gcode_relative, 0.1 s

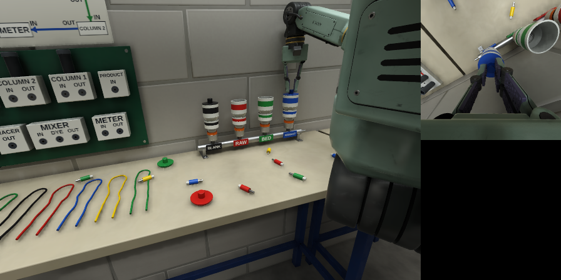R 768 -282 221, 0 0 -100, 52 85 0, 15. Base. Camera 109 229 316, 91 -24 -35, -28 -96 -7

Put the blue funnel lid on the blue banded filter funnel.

G91 G1 X0.0 Y0.0 Z-0.4 A0.0 B0.0 C-0.2 S33.7
